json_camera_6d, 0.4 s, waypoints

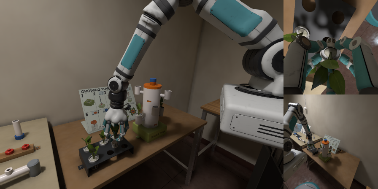R -128 197 611, -11 96 27, 13 28 -95, 38, tips 0 -27 146, 26 -9 146, 16 22 147, -16 23 146, -26 -9 146. Base. Camera 1254, 5 -95 -30
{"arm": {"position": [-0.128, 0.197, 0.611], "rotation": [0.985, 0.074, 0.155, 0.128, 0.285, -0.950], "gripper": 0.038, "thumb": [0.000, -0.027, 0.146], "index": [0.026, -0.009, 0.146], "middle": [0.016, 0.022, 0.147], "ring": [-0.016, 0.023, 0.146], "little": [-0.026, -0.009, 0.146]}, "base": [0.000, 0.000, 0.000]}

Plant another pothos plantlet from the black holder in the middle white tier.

{"arm": {"position": [-0.048, 0.117, 0.615], "rotation": [0.884, 0.238, -0.402, -0.456, 0.253, -0.854], "gripper": 0.023, "thumb": [0.000, -0.019, 0.143], "index": [0.015, -0.005, 0.141], "middle": [0.008, 0.011, 0.141], "ring": [-0.008, 0.012, 0.141], "little": [-0.015, -0.004, 0.141]}, "base": [0.000, 0.000, 0.000]}
